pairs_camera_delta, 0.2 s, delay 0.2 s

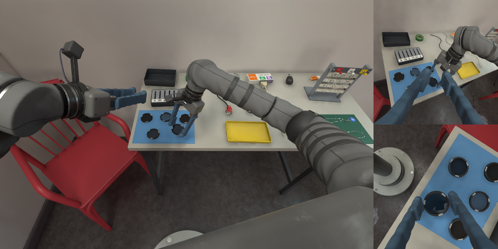R -36 13 723, -33 68 65, -65 -67 37, 52. L -135 -78 484, 49 -20 85, 85 31 -42, 22. Camera 637, 0 -61 -79

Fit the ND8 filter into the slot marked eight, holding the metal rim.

R: position x=-8 y=-35 z=-15 rotation rx=-1.3 ry=-15.3 rz=+13.7 grip=-6 | L: position x=+15 y=+16 z=+69 rotation rx=-13.1 ry=+0.9 rz=-16.3
